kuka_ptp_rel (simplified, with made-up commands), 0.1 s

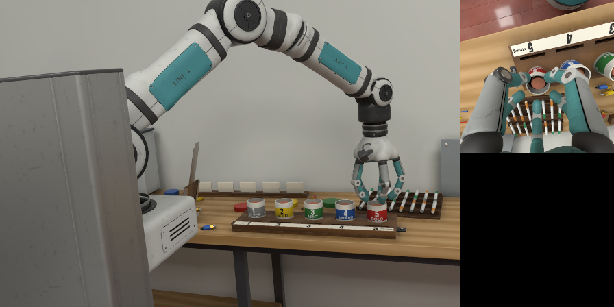R joints 39 45 77 0 58 -64, 559 -407 86, 0 0 -100, 91 42 0, 47, tips 0 -32 146, 31 -10 146, 19 26 146, -19 26 146, -30 -10 146. Torso joints 683. Base. Camera -591 -510 427, 91 38 -18, 37 -92 -9

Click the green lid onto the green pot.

PTP_REL {A1 -0.29, A2 0.02, A3 -0.17, A4 0.00, A5 0.15, A6 0.29}
GRIP(52.3)
SET_thumb({thumb_x 0.0, thumb_y -4.3, thumb_z 0.0})
SET_index({index_x 3.0, index_y -0.7, index_z 0.2})
SET_middle({middle_x 2.0, middle_y 2.8, middle_z 0.0})
SET_ring({ring_x -1.8, ring_y 2.9, ring_z 0.0})
SET_little({little_x -4.5, little_y -1.3, little_z 0.1})
